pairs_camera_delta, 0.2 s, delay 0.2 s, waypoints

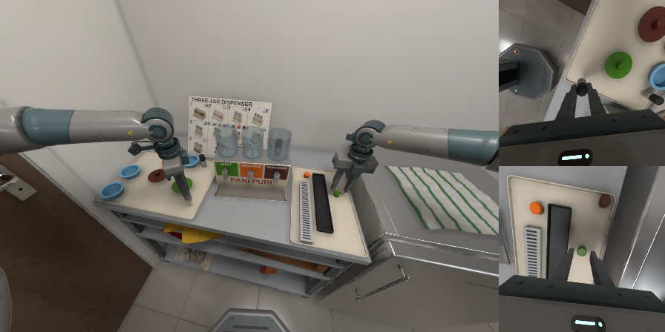R 374 92 688, 0 74 67, 98 13 -15, 41. L -233 85 603, 0 74 67, -36 -63 69, 25. Base. Head 2 42. Camera 581, 0 -74 -67

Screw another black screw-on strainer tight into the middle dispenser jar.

R: position x=+0 y=+0 z=+0 rotation rx=+0.1 ry=+0.1 rz=+0.6 | L: position x=+24 y=-17 z=-15 rotation rx=-0.1 ry=-14.6 rz=-13.2 grip=-6 | base forward=+0 left=+0 turn_left=+0.0
